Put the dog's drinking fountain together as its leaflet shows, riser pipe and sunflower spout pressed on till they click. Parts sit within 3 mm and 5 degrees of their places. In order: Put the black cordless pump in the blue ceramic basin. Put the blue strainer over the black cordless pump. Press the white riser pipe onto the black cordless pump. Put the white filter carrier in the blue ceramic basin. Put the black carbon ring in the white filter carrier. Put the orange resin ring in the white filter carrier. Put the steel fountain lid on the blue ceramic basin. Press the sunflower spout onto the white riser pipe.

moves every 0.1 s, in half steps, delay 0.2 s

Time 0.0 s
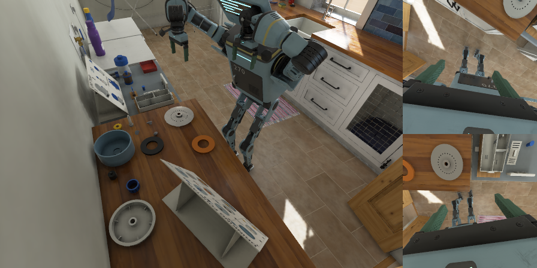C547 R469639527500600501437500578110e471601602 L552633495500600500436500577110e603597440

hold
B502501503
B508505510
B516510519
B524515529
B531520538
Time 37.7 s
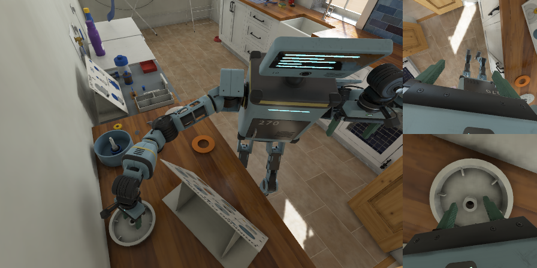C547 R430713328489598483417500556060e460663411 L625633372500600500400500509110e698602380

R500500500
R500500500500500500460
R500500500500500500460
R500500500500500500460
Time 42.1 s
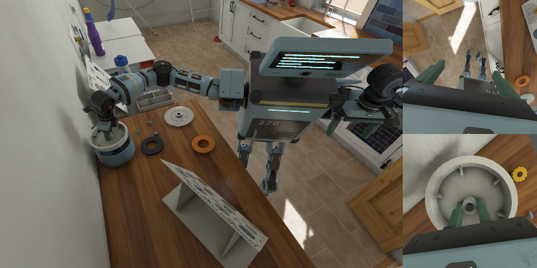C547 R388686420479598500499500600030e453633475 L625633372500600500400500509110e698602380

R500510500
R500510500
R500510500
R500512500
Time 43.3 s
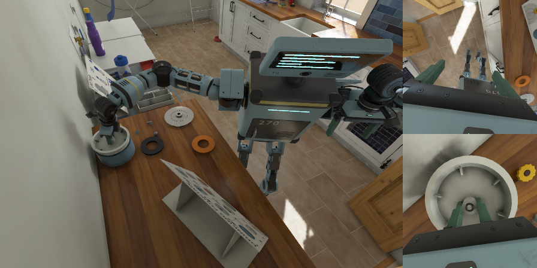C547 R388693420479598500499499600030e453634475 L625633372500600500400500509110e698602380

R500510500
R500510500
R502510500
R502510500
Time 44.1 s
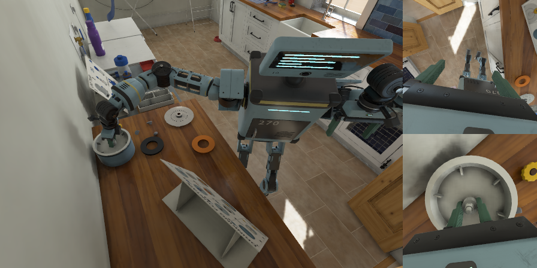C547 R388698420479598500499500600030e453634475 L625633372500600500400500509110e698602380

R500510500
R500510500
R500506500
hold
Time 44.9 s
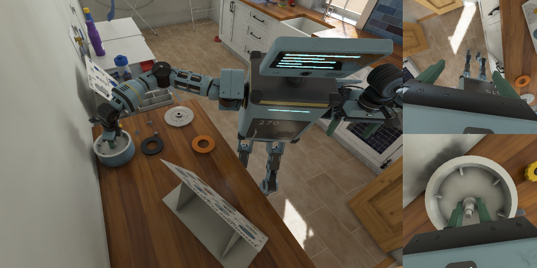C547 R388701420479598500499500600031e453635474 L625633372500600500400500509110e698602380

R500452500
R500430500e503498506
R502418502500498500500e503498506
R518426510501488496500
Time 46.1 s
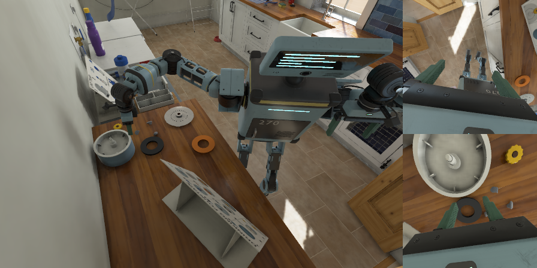C547 R412687433491600498468499595058e463629494 L625633372500600500400500509110e698602381

R546570524501480492500e513516520
R533556518501484492500
R522540513501488494500
R513520506
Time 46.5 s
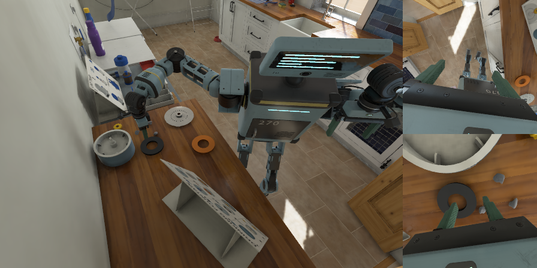C547 R424702439498600499452500588058e468630501 L625633372500600500400500509110e698602380

hold
hold
hold
hold
R500514500
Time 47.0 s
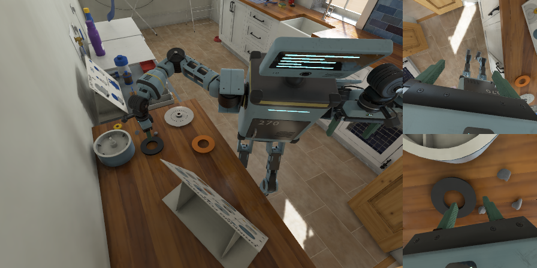C547 R427706440500600500449500586058e468631502 L625633372500600500400500509110e698602380

R500526500
R498532500
R498534500
R500530500
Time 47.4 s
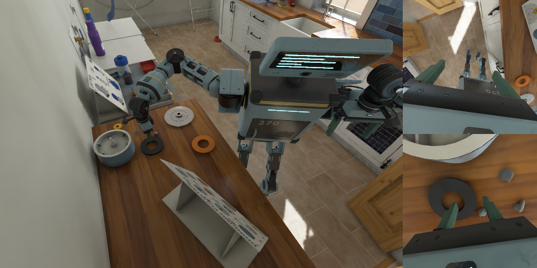C547 R427710440500600500449500586058e468631502 L625633372500600500400500509110e698602380

R500524500
R500512500
hold
R500500500
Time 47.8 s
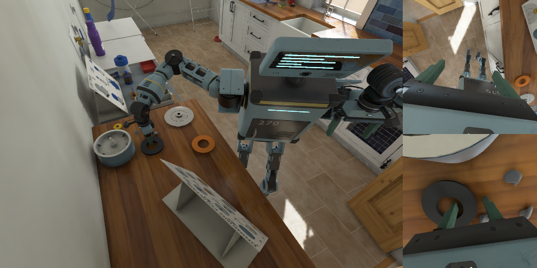C547 R426716441500600500449500586058e467632500 L625633372500600500400500509110e698602380

R500500500500500500460
R500500500500500500460
R500500500500500500460
R500500500500500500463
hold
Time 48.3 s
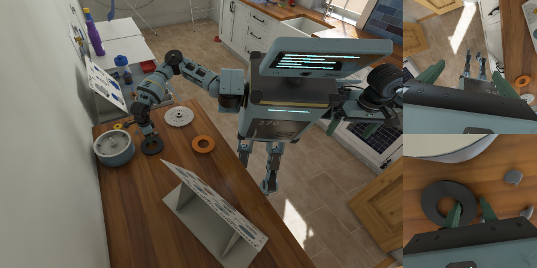C547 R426716441500600500449500586037e466632500 L625633372500600500400500509110e698602380

hold
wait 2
R500478500e505502507
R500452500500502500500e510496513
R500428502500506500500e514484512
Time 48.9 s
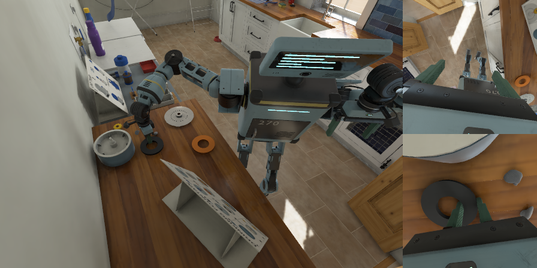C547 R426716441500600500449500586031e466632500 L625633372500600500400500509110e698602380

R500410502500512500500e516478510
R500400500500516498500e513476508
R494398499500516498500e506476501
R471404496500518500500e494480485
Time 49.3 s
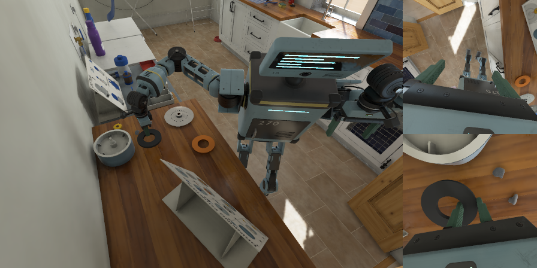C547 R426698441500600500455500589031e469630503 L625633372500600500400500509110e698602380

R448418487500520500500e479486467
R425444480500520500500e462494449
R408470477500520500500e453504436
R398490476500518500500
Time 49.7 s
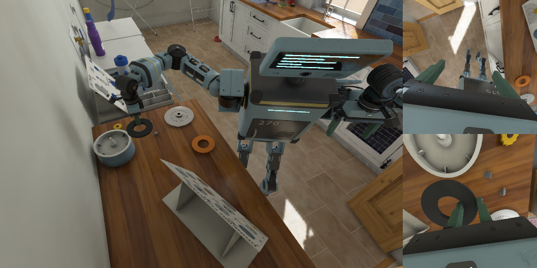C547 R418678439500600499468501595031e468625500 L625633372500600500400500509110e698602380

R396500476500516502500
R400512476500516502500
R412528478500516502500
R446558487500514502500
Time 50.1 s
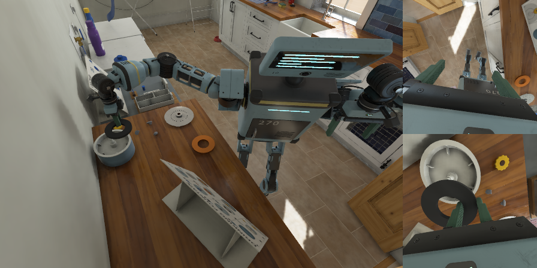C547 R396676434501600499481501598031e458627484 L625633372500600500400500509110e698602380

R481578497502508502500
R496568501500504502500
R500546500
R500522500
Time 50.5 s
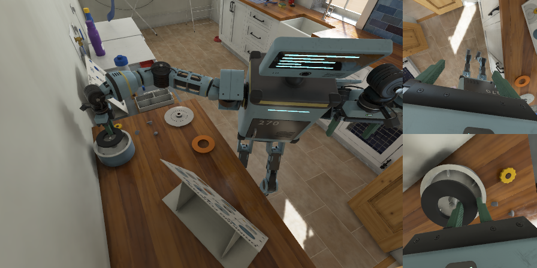C547 R387689431501600500489500599031e452633472 L625633372500600500400500509110e698602380

R500508500
hold
hold
hold
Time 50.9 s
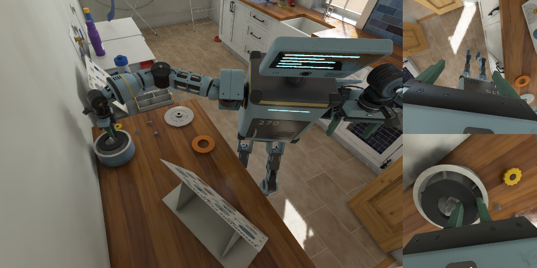C547 R387694431500600500490500599031e452634473 L625633372500600500400500509110e698602381

R502500500
R502504498502500500500
R502508498
R502512498
R502512500
R500510500
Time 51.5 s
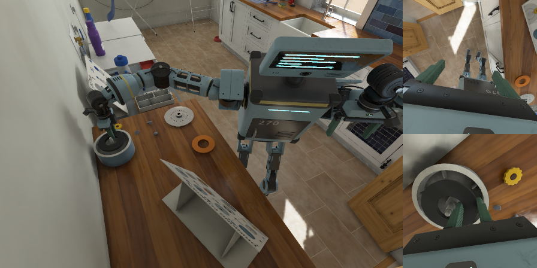C547 R387694431500600501490499599031e452634472 L625633372500600500400500509110e698602380

R500510500
R500510500
R500510500
R500512500
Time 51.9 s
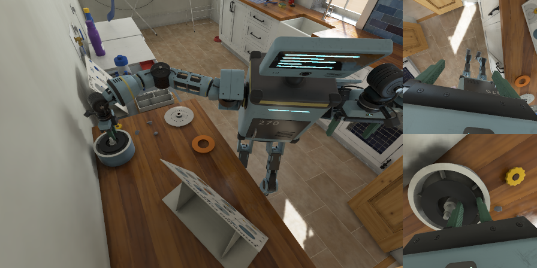C547 R387697431500600501490500599031e452634472 L625633372500600500400500509110e698602380

R500512500
R500510498
R500510500
R500510500
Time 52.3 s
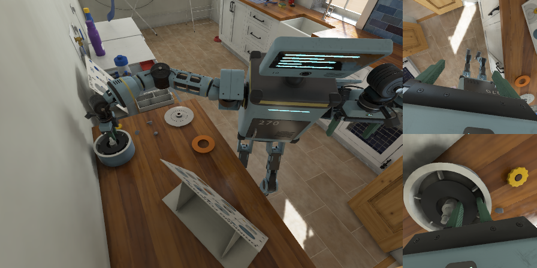C547 R387699431500600501490499599031e452635472 L625633372500600500400500509110e698602380

R500510500
R500508500
hold
R500500500
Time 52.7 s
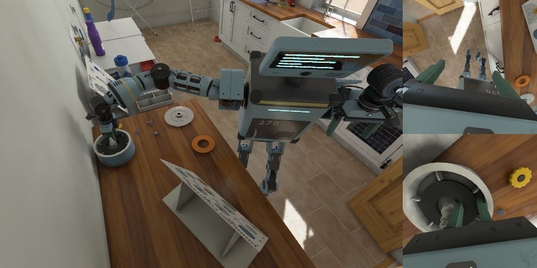C547 R387701431500600500490500599031e452635472 L625633372500600500400500509110e698602381

hold
hold
hold
hold
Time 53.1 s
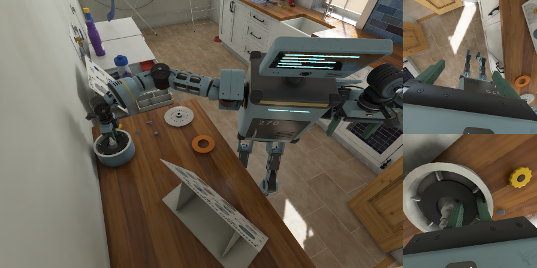C547 R387701431500600500490500599031e452635472 L625633372500600500400500509110e698602380

hold
R500500500500500500510
R500496500500500500505
R500478500
R500452500
R500426502500498500500
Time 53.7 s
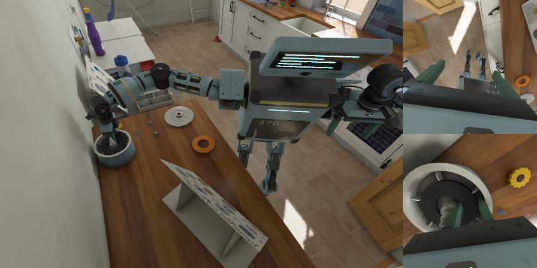C547 R387701431500600500490500599036e452635472 L625633372500600500400500509110e698602380

R504412499500492500500
R521422493500480500500
R544442482500470500500
R570468470500464500500e515484536
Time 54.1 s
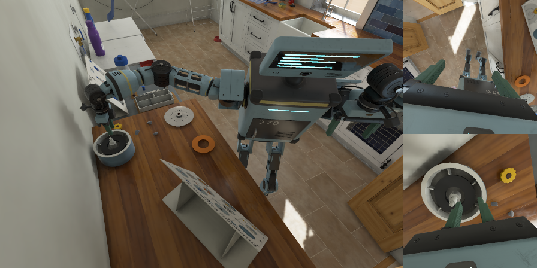C547 R388684431500600500485500599036e453632473 L625633372500600500400500509110e698602381

R590488463500462500500e518488542
R597496460500462500500e517488536
R599498460500464498500e514490528
R599498460500464498500e508494517
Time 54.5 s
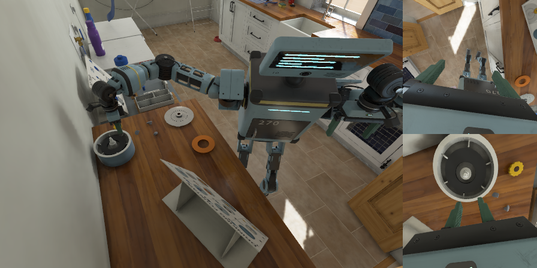C547 R404678424499600500459500591036e456628480 L625633372500600500400500509110e698602380

R597498460500462498500
R597498458500462498500
R599496458500464498500
R599498458500464500500
